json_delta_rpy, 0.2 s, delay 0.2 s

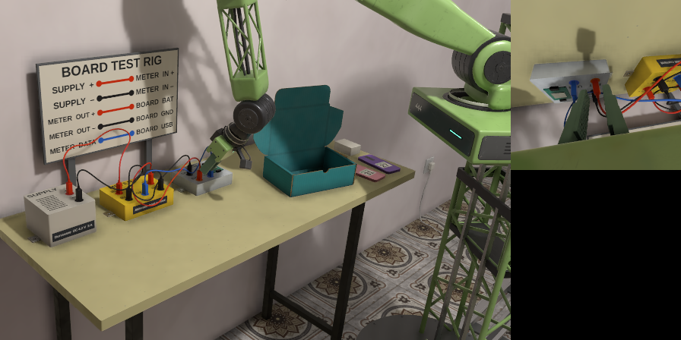R 735 -145 869, 45 -35 -82, 62 78 1, 23. Base. Camera 879 1272 1502, -18 -90 -40, -98 16 8

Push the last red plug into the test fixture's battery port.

{"arm": {"position": {"x": -12.4, "y": 12.7, "z": 36.4}}}
